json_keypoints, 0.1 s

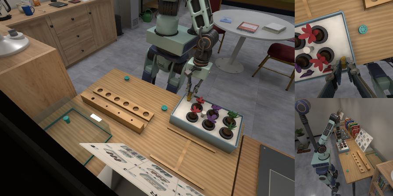R 251 335 118, 0 2 -100, 15 -99 -2, 15. Camera 812 505 644, -53 -43 -73, -65 76 3
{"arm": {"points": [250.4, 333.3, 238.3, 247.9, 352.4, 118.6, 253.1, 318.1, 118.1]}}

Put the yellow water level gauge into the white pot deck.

{"arm": {"points": [250.4, 333.2, 233.3, 248.4, 349.6, 113.6, 252.7, 320.8, 113.1]}}
